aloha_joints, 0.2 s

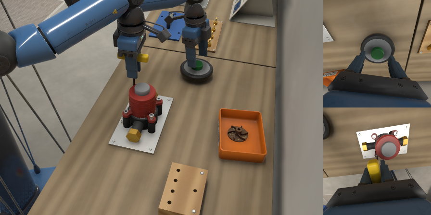R joints -53 22 84 0 -107 -135, 370 174 155, 0 -1 -100, 15 -99 1, 22. L joints 29 11 85 6 -89 -41, 489 412 72, 15 -3 -99, 22 98 0, 66. Torso joints 831. Base. Camera 692 -474 711, -25 67 -70, 93 36 2
[0.498, 0.195, 1.480, 0.104, -1.554, -0.711, 0.70, -0.934, 0.387, 1.472, -0.004, -1.863, -2.363, 0.23, 0.831, 0.000, 0.000, 0.000]

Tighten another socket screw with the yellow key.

[0.497, 0.195, 1.479, 0.104, -1.554, -0.711, 0.70, -0.933, 0.382, 1.460, -0.004, -1.845, -2.359, 0.00, 0.831, 0.000, 0.000, 0.000]
